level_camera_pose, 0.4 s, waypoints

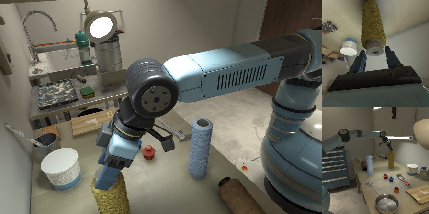R -133 347 294, -50 86 -8, 17 0 -99, 56. Camera 605, -1 53 85, 100 2 0
R467587324450586492517500401056

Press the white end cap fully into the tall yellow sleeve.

R465583323450586492516500401056
